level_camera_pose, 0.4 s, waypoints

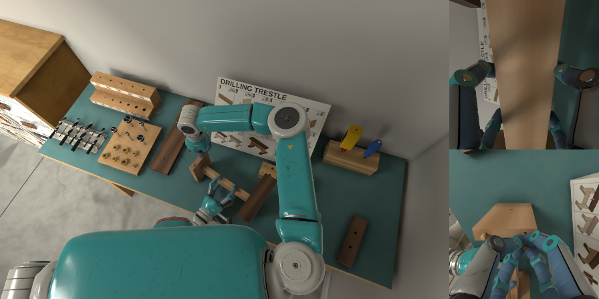R -142 857 413, 0 100 0, 99 0 16, 1, tips 0 -6 123, 7 0 123, 0 9 123, -7 0 123. L -51 952 310, 61 -1 80, 56 71 -42, 78, tips 0 48 123, 44 0 123, 0 -43 122, -49 0 122. Base. Camera 1025, -6 90 44, 100 7 0
R465714353500600500599500516001t500500500i500500500m500500500r500500500 L487738328561499580556571458078t500500500i500500500m500500500r500500500 B500500500

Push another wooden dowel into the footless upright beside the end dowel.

R465717353500600500599500515000t500518487i470504474m501468473r528504477 L487738328561499580556571458063t500456485i440496463m506557461r556496471
